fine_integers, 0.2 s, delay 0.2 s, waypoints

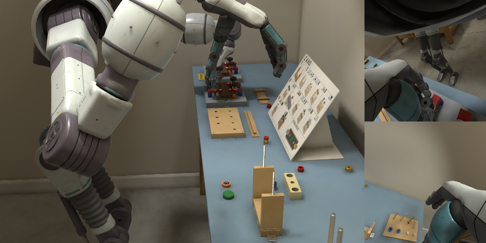R 471 -601 1351, 1 1 -100, 96 -26 1, 119, tips 21 -14 152, 30 130 154, 6 130 155. L 495 510 891, -1 0 -100, 57 82 0, 21, tips 23 -37 153, 33 -80 154, 9 -77 154. Base. Camera 331 -1613 1696, 0 91 -42, 100 -2 -3
47059,-60100,135147,24952,19071,189,11900,2128,-1362,15190,2993,12963,15359,575,13028,15450,49492,51023,89127,-9346,-29940,29,2138,2293,-3660,15298,3348,-7969,15432,880,-7706,15383,0,0,0

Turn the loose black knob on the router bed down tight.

46991,-60100,135246,24902,19043,318,11900,2125,-1353,15192,2996,12954,15362,572,13023,15453,49283,51097,89171,-9577,-29831,-29,2363,2301,-3557,15300,3324,-8031,15441,877,-7806,15383,41,11,-8
